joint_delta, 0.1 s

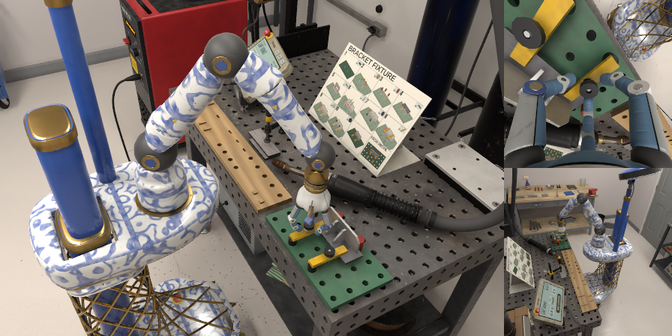R joints 35 28 -4 115 4 38 -149, 385 -254 72, 0 1 -100, -30 95 1, 43, tips 0 -29 147, 26 14 147, -26 15 147. Torso joints 571. Base. Camera -161 -922 1031, 36 66 -66, 88 -47 0

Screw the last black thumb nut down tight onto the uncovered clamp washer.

R500500499500502500502499t500501500i500500500m501499500
